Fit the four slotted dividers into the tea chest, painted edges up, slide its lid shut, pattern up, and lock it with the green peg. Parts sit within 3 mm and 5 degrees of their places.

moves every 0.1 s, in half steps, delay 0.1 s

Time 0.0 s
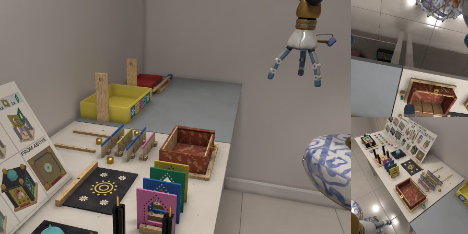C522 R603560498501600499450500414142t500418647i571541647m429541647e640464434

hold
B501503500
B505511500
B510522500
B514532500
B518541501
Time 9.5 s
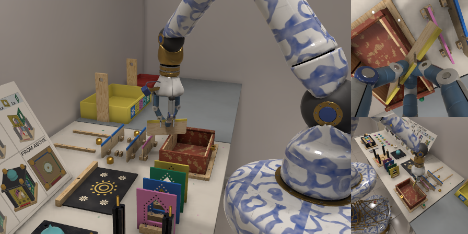C522 R505594472499600501484499599000t500491646i505504646m495505645e540479418

R558508478499552497500
R544506483499538497500
R529504489498524499500
R515502494498512499500
R507500498
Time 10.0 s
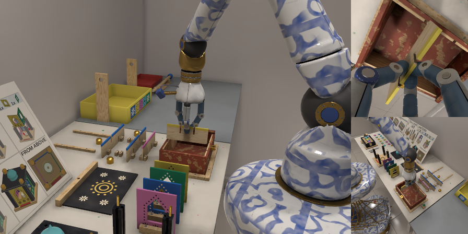C522 R517596467500600500521500598000t500491646i505504646m495505645e544476415

hold
R500500500
hold
R498502499
R498504495501500498500
R498508493499502497500
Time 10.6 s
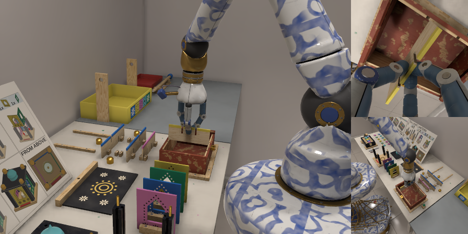C522 R517597466501600500522500597000t500491646i505504646m495505645e543476415

R499510496
R498510499
R497510501
R497510501
R499510502
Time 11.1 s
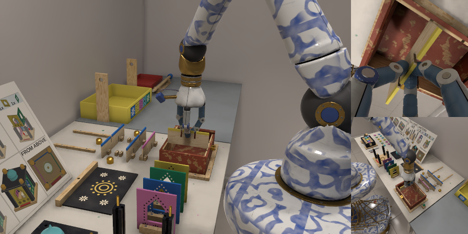C522 R517599466502600499523500597000t500491646i505504646m495505645e541478416

R500510500
R501510498
R500510500
R500510500
R500512500
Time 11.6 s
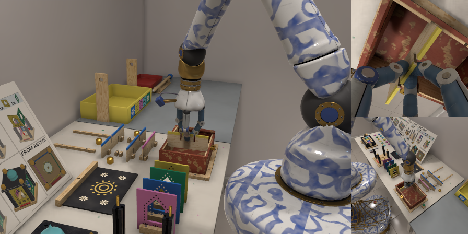C522 R517602466502600499523500597000t500491646i505504646m495504645e540479418

R503512499
R500498500
hold
hold
R501500498
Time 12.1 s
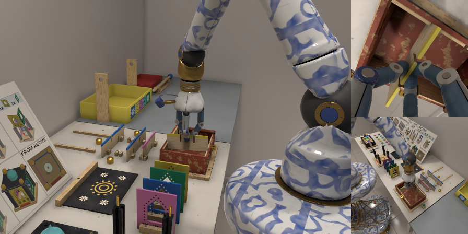C522 R517603466502600499523500597000t500491646i505504646m495505645e540479418

hold
hold
hold
R502496501
R502492501
R500490500
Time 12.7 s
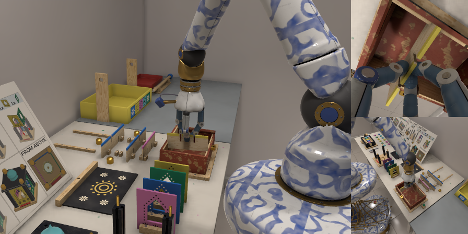C522 R517602466502600499523500597000t500491646i505504646m495505645e540479418

R500488500
R500488500
R500488500
R500488500
R500488500
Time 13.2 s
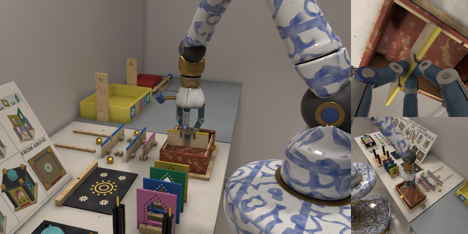C522 R517599466502600499523500597000t500491646i505504646m495505645e542477416

R500490500
R500490500
R500488500
R500488500
hold
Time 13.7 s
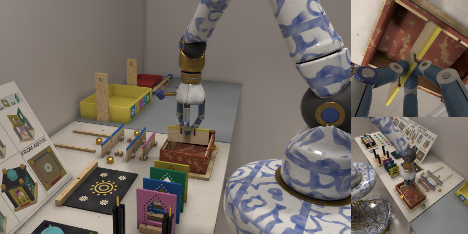C522 R517596466502600499523500597000t500491646i505504646m495505645e543476415

R500498500
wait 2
R500502500501500503500
R502506501501500504500
R504508499502500507500
R504510499
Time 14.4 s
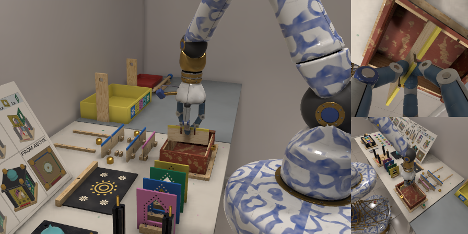C522 R517597466500600500523500597000t500491646i505504646m495505645e544476415

R503510499501500503500
R500512500
R498510499
R498510499
R500510500
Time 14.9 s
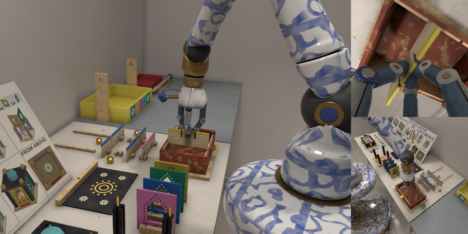C522 R517599465498600501523500597000t500491646i505504646m495505645e543477417

R500512500
R500510500
R500510500
R502510501
R502510501
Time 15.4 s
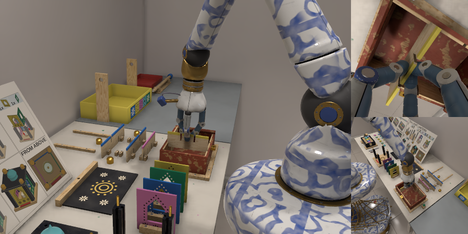C522 R517602466498600501523500597000t500491646i505504646m495505645e542478418

R500510500
R500512500
R500512500
R500512500
R500510500
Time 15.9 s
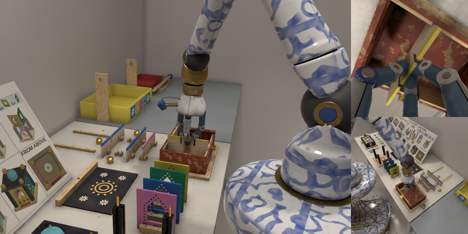C522 R517606466498600501523500597000t500491646i505504646m495505645e540479420

R500510500
R500512500
R500512500
R500512500
R500510500
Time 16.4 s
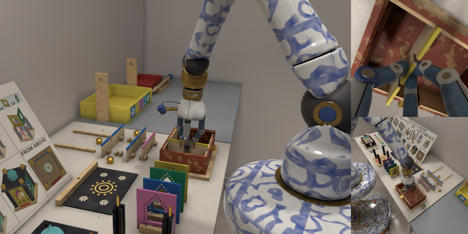C522 R517609466498600501523500597000t500491646i505504646m495505645e539481421

R500510500
R500512500
R500512500
R500510500
R500510500
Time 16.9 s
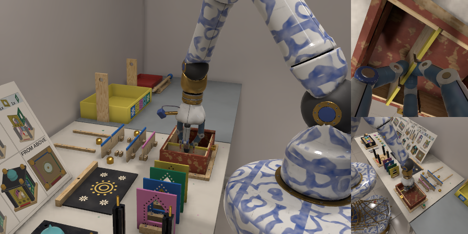C522 R517612466498600501523500597000t500491646i505504646m495505645e538482423

R500508500
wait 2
R500500500
hold
Rt500517490i480487484m520487485
R500498500t500501500i499500500m501500500
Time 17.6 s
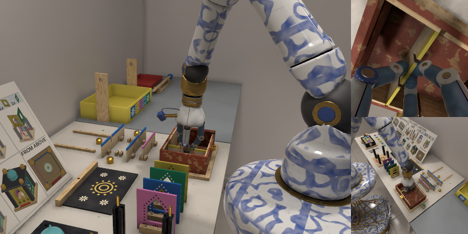C522 R517613466498600501523500597000t500491646i505504646m495505645e537483424

Rt500499500i501500500m499500500
R500498500t500499500i501500500m499501500
Rt500499499i501500499m499500499
Rt500498499i501501499m498501499
R500494500t500495499i505502499m495502500
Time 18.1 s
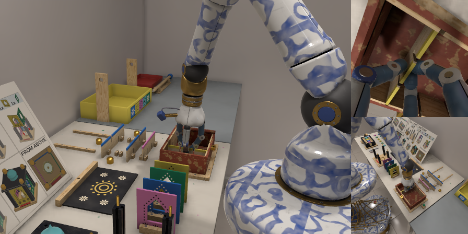C522 R517613466498600501523500597005t500487647i508506647m493506645e537483424

R500482500t500495500i506502500m495501501
R498462499t500495500i506502500m494502501
R493440502t500498501i505502501m495501501
R471440509500516500500t500499500
R442462520498546499500
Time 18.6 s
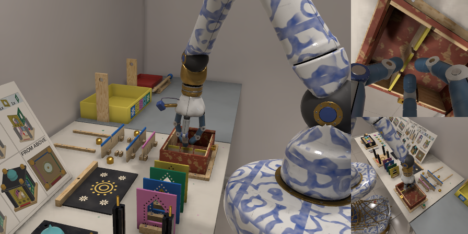C522 R514602466497600501527500596018t500482647i515509647m486508646e540479418

R416484530498566499500i501500500
R402494534498574499500
R398498533500574500500
R395502534500574500500
R395504536500574500500
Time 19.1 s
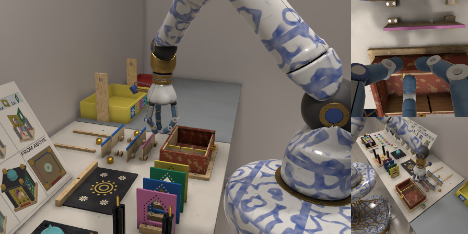C522 R490600475500600501580500560019t500482646i515509647m485508647e523491417

R397504536499576502500
R400504533499574502500
R402506534499572502500
R411508531499564502500
R428508526499552502500
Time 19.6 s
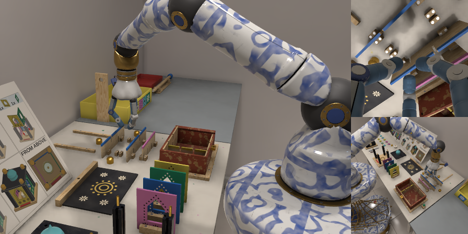C522 R464601484501600500600499499019t500482646i515509647m485508647e509513422

R447504518501538503500
R468504514501526503500
R483502507501514503500
R494500504
hold
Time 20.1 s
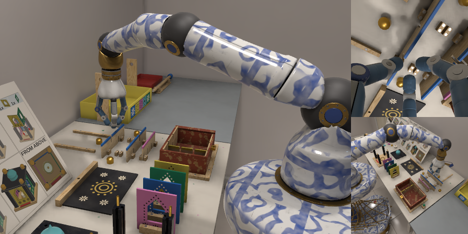C522 R455602487501600501598500478019t500482646i515509647m485508647e507522427

hold
hold
R500508500
R500518500
R501532503498502499500
R501542503
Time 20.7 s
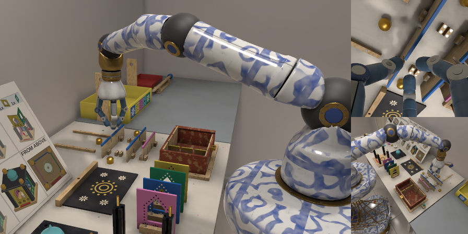C522 R455604487500600501598500478019t500482646i515509647m485508647e507524427

R501544503
R502538501
R500530500
R500522500
hold
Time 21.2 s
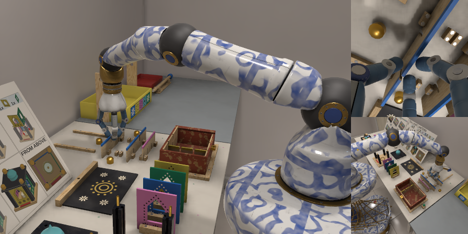C522 R456614487501600500597499477019t500482646i515509647m485508647e506529428

hold
hold
R500500500t500504500i496497500m504498500
hold
Rt500504500i496497500m504498500
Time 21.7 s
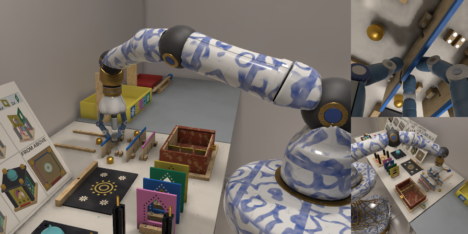C522 R456615488500600500597500477014t500485646i513507647m487507647e506529428

Rt500505500i495497500m505497500
Ri495498500
Rt500505500i495498500m505497500
Rt500499500i495497500m501500500
Rt500501499i498498499m502499499
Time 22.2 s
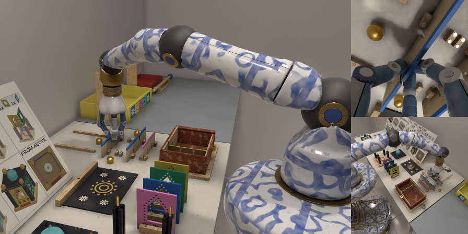C522 R456615488500600500597500477005t500488647i508506648m492506648e506529428

Rt500514492i484489488m516489488
Rt500526484i471482473m530482474
Rt500533476i464478461m536478461
Ri465479463m535479463
hold
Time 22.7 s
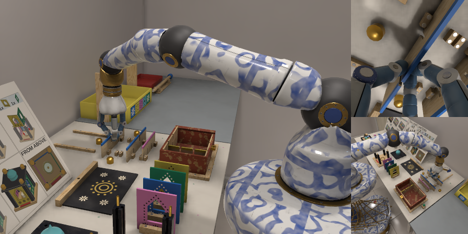C522 R456615488500600500597500477000t500490646i505504645m495504645e506529428

Ri466479463
hold
Rt500530478
hold
R500492500m534479464
R500482500
R500462500
R500438500
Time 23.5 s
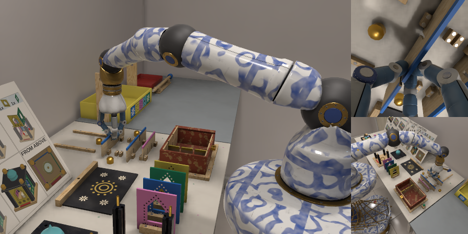C522 R456613488500600500597500477000t500491645i505504645m495504645e507527428

R507422498500494500500
R518420498500484500500
R527434495500466500500
R534462495502446501500
R538484494502432501500
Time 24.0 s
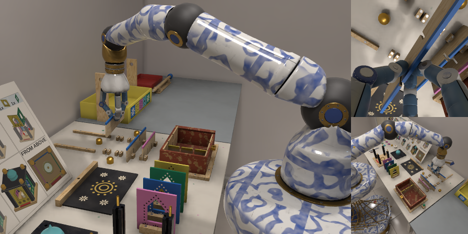C522 R459595487499600500600501495000t500491645i505504645m495504645e510513425

R545492492500424500500
R549496493501424498500
R549496493503424499500e524458491
R548496491502424501500e526458492
R548498491500424500500
